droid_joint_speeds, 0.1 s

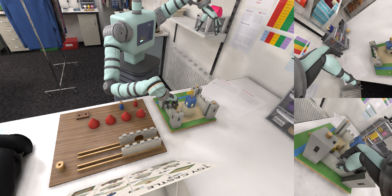R joints 20 37 5 98 100 -106 -2, 461 -304 1028, 0 7 -100, 64 77 5, 6, tips 13 29 104, 18 47 106, 4 48 105. L joints 126 42 -86 92 121 -96 106, 468 -6 1354, 0 0 -100, -100 0 0, 81, tips 13 10 103, 18 -89 104, 3 -90 105. Torso joints 380. Base. Camera 666 -845 1567, -42 64 -65, 82 58 4

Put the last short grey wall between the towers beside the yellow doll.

[0.00, 0.00, 0.01, -0.05, 0.00, 0.01, -0.05, 1.00, 0.000, 0.000, 0.000, 0.000, 0.000, 0.000, 0.000, 0.000, 0.000, 0.00, -0.01, 0.00, -0.01, 0.00, 0.00, -0.01, 0.00, 0.000, 0.000, 0.000, 0.000, 0.000, 0.000, 0.000, 0.000, 0.000, 0.000, 0.000, 0.000, 0.00]
